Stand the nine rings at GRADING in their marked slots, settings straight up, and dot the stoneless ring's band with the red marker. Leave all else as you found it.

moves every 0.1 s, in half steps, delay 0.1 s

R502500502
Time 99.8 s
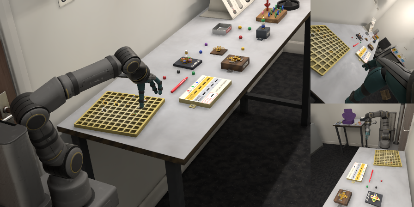C530 R470707613500600500552500586081t513490603i518589604m503590605e392674552

R502496502
R502486502e500486500
R500470502e500470500
R500452502e500454500
R500436502e500444502
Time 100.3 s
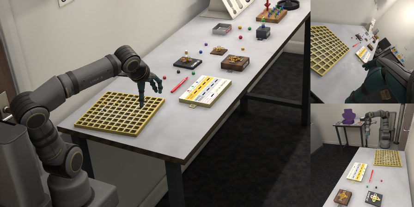C530 R470706614500600500552500586081t513490603i518589604m503590605e392673552

R502432500e500440502
R502434500e500438502
R502434500e500438500
R502438502e500438500
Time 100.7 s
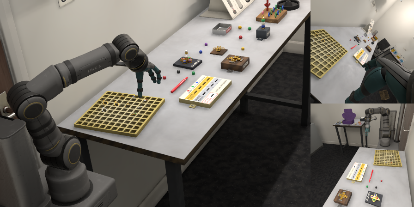C530 R470696614500600500552500586081t513490603i518589604m503590605e392664552

R500438502e500438500
R500440502e500438500
R500440502e500438500
R502438502e500438500
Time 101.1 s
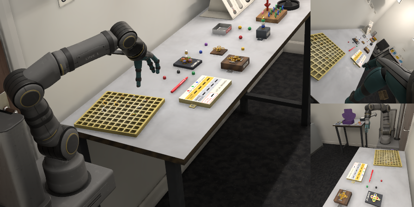C530 R470687614500600500552500586081t513490603i518589604m503590605e392655552

R502440502e500438500
R502444502e500440498
R502456502e500446498
Re500462498
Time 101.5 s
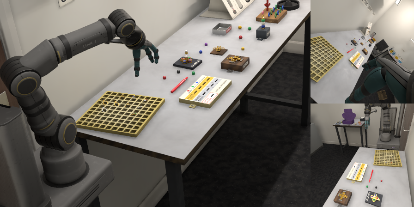C530 R470678614500600500552500586081t513490603i518589604m503590605e392646552

hold
hold
hold
hold
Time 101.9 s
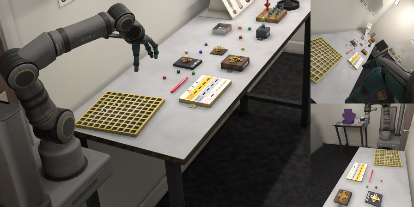C530 R470674614500600500552500586081t513490603i518589604m503590605e392641552

hold
B500493500
B499482500
B498468500
R507500495 B497456500
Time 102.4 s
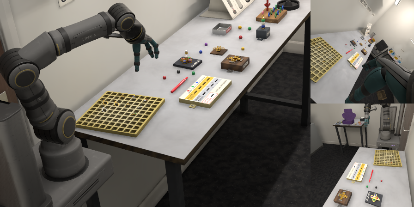C530 R472674613500600500552500586081t513490603i518589604m503590605e395641550

B497445500
B496438500
B496433500
B496431501
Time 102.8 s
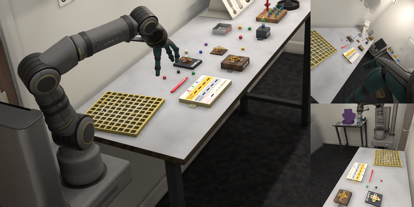C530 R489674600500600500552500586081t513490603i518589604m503590605e412641539

B497432501
B497437500
B497444500
B497454500
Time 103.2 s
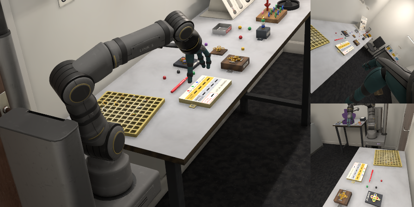C530 R512674585500600500552500586081t513490603i518589604m503590605e434641523

B498465500
B499479500
B499491501
B500497505
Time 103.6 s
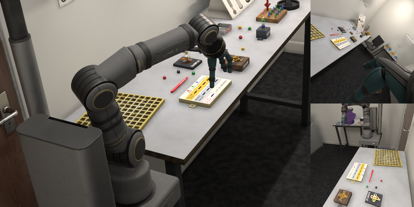C530 R525674576500600500552500586081t513490603i518589604m503590605e447641515

B501495511
B502491518
B502487525
B502483532
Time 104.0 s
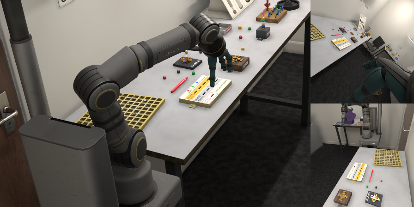C530 R525674578500600500549500587081t513490603i518589604m503590605e449641514

B503479540
B504476546
B505473553
B505470558
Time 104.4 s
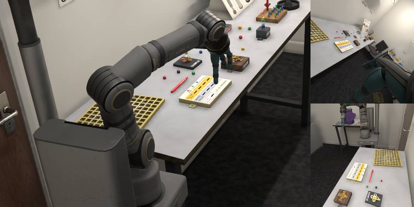C530 R527674584500600500538500592081t513490603i518589604m503590605e461641511

B506467564
B507464569
B508462574
B508460578
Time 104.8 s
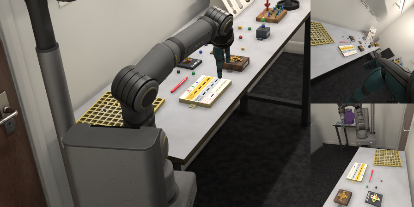C530 R528674592500600500523500597081t513490603i518589604m503590605e473641510

B509459581
B509457584
B509455587
B509454589
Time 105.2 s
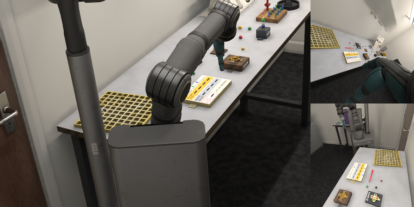C530 R528674604500600500501500600081t513490603i518589604m503590605e492641511

B510454591
B511453592
B511453592
B510453591
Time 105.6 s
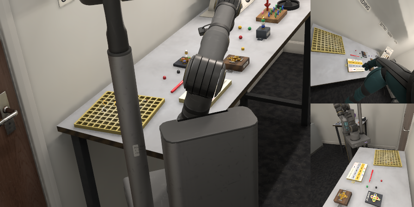C530 R524674616500600500476500597081t513490603i518589604m503590605e513641518

B510454590
R498500502 B509455589
B509456586
B509457584
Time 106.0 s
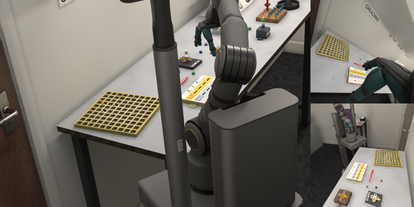C530 R518674628500600500452500588081t513490603i518589604m503590605e532641530

B509459580
B508461577
B507463572
B507465568
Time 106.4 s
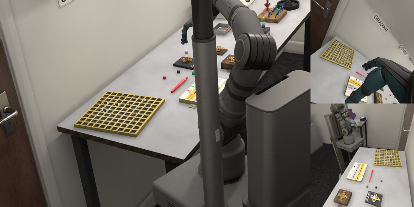C530 R509674637500600500434500575081t513490603i518589604m503590605e545641544

B506468562
B505471557
B504474550
B504477544
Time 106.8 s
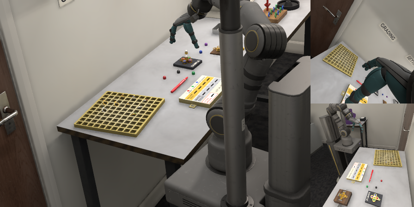C530 R502674642500600500421500562081t513490603i518589604m503590605e553641557

B504481537
B503484531
B502488524
B501491517
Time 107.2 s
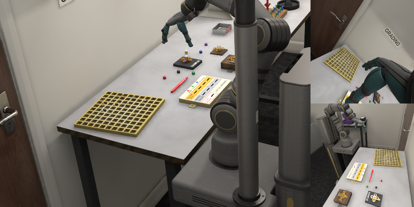C530 R496674645500600500415500552081t513490603i518589604m503590605e558641567

B500496509
hold
hold
hold
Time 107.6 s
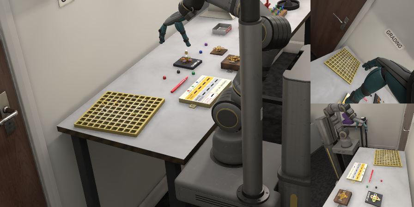C530 R495674645500600500413500550081t513490603i518589604m503590605e558641569

hold
hold
Ri499500500m500494500
Ri497500500m500472495
Ri496500500m501453477
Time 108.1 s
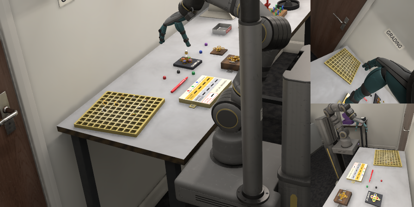C530 R495674645500600500413500550081t513490603i518589604m503588605e558641569

Ri496500500m502457464
Rm503476467
hold
Rm500498492
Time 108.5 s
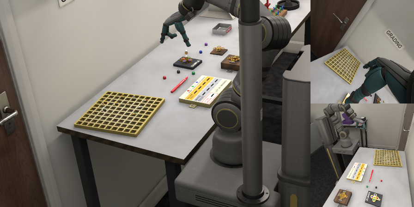C530 R495674645500600500413500550061t513490603i513588604m505538572e558641569

Rm500499495
Rm500500496
R497500506500504498500
R490502515501510496500
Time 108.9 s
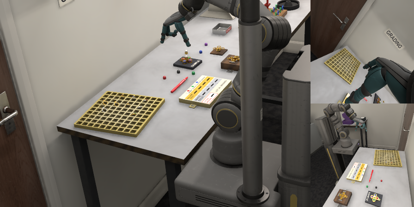C530 R495674645500600500413500550060t513489603i513588604m505536563e558641569

R478504531503522492500
R462510551506534487500
R446518571508544483500
R430530589512552482500
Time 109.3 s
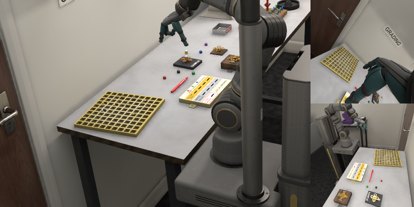C530 R492675650504600502420503559060t513489603i513588604m505537562e551638570

R416548601512556484500
R403570611513558488500
R393594616512554497500
R391616614510550503500e372516592
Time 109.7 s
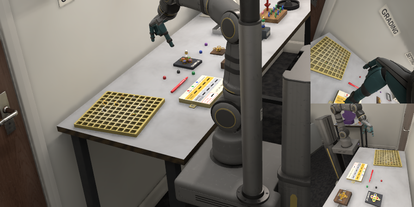C530 R482680662513599504437505577060t513489603i513588604m505537562e537636576

R394634608507544511500e387530600
R403644595502538516500e408540604
R415642579497532523500e426546600
R429630561495526523500e444546585
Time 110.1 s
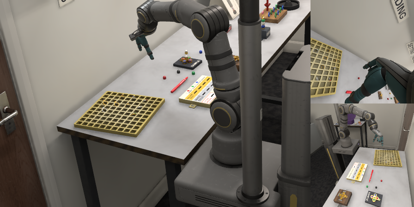C530 R466698678512599505458501591060t513489603i513588604m505537562e519639590

R445606543495522521500e460540567
R463576529496516517500e476530547
R478544515
hold
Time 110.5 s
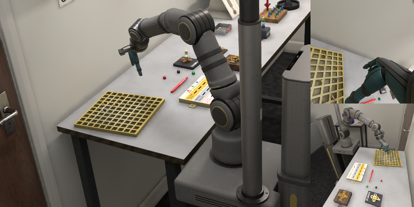C530 R456715686502600501469500595060t513489603i513588604m505537562e511645602

hold
hold
hold
R500520502t500501501i500498501
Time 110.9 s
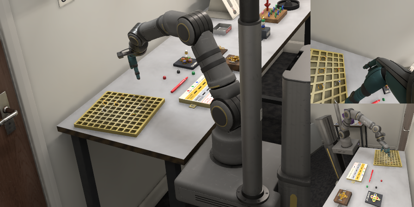C530 R455718687500600500471500596060t513489603i513588604m505537562e510646603

R502540502t500507501i500493501
R502562502t500512501i500488501
R500572500t500512501i500488500
R500570500i500489500
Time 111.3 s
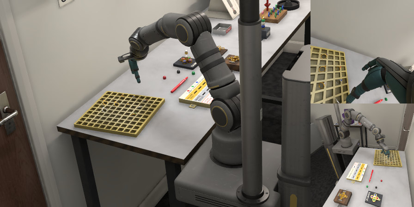C530 R455725687500600500471500596044t513499605i513576606m505537562e508648605

R500560500t500506499i500489500
R502542500t500504498i500488500
Rt500508499i500489500
Rt500510500i500487500
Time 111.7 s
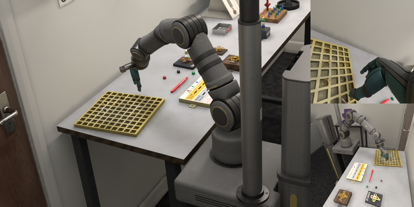C530 R455733687500600500471500596032t513506605i513564606m505537562e506649606

Rt500511500i500494500
Rt500511500i500494500
Rt500511500
Rt500502500i500494499
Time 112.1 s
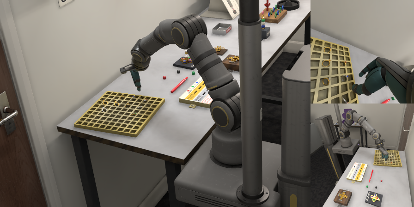C530 R455733687500600500471500596014t513519605i513554606m505536562e506650606

Rt501512497i502485495m500500498
Rt500503500i500501500m500500501
Rt500507498i500497498m500500499
Rt499497501i499508502m500500501
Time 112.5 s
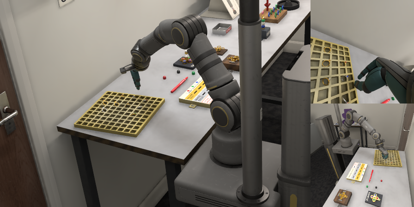C530 R455733687500600500471500596003t513527604i514547604m505536562e506650606

Rt499499501
hold
hold
hold
R492510501498510500500
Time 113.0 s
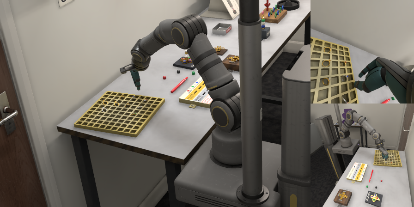C530 R455733687500600500471500596006t513526605i513552605m505537562e506650606

R486520502498522500500
R480530502498530500500
R480534502500534498500
R486526502500526498500
